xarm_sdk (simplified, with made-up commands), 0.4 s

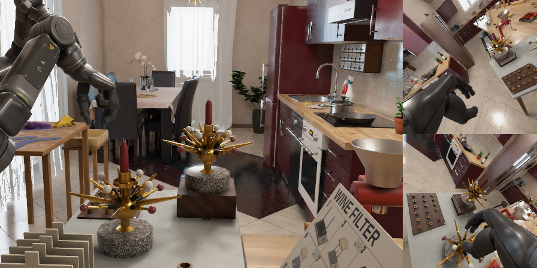R 419 -235 1217, -1 0 -100, 93 36 -1, 25, tips 15 27 124, 24 67 126, 6 66 125, -10 40 66, -21 40 59. L 333 272 1352, 9 -2 -100, -98 17 -9, 25, tips 15 -27 124, 23 -67 126, 6 -67 126, -10 -40 66, -21 -39 59. Base. Camera 397 -1275 1391, 26 94 -20, 96 -26 2
right.set_servo_cartesian([419.5, -235.5, 1216.5, -179.5, -0.1, 111.0])
right.set_gripper_position(221)
right.move_thumb(15.0, 26.6, 124.0)
right.move_index(23.7, 67.0, 125.7)
right.move_middle(5.7, 66.2, 125.2)
right.move_ring(-10.1, 40.2, 65.6)
right.move_little(-21.1, 39.5, 59.3)
left.set_servo_cartesian([333.2, 271.7, 1352.0, -174.9, -0.2, -100.1])
left.set_gripper_position(221)
left.move_thumb(14.8, -27.0, 124.3)
left.move_index(23.3, -66.8, 125.8)
left.move_middle(6.5, -67.0, 125.6)
left.move_ring(-9.9, -40.2, 65.8)
left.move_little(-21.2, -39.0, 59.4)
base.move(0.0, 0.0, 0.0)

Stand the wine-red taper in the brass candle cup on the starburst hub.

finish()
